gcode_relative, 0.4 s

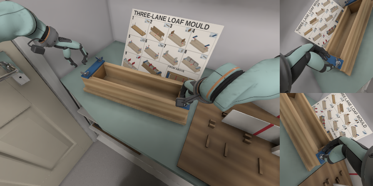R 423 -156 119, 1 0 -100, 100 -3 1, 8, tips 8 33 102, 20 52 105, 5 54 105. L 584 242 161, 0 0 -100, -64 77 0, 21, tips 12 -22 104, 20 -56 105, 5 -56 105. Base. Head 0 40. Camera 163 -1 469, 65 0 -76, 0 -100 0

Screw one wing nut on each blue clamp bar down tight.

T1 G91 G1 X-0.6 Y-0.1 Z14.8 A-0.1 B0.2 C2.6 S29.0
T1 M100 (thumb) 3.5 -6.6 0.0
T2 G91 G1 X-0.5 Y0.2 Z0.7
